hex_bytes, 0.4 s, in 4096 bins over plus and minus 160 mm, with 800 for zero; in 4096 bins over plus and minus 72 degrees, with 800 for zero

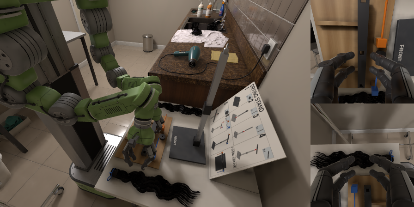R -60 520 269, -11 90 -41, -96 1 28, 32, tips 18 -24 146, 18 24 147, -18 24 147, -18 -24 147. L -16 573 476, 0 100 1, 96 0 -28, 33, tips 18 24 147, 18 -25 147, -18 -25 147, -18 25 147. Base. Camera 650, 0 65 76, 100 0 0

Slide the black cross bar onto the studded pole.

7FF80780E7F97FA806BF78008008008008008008008008008008008007D27FE807800800800BC1800800800800800800800800800800800800800800800
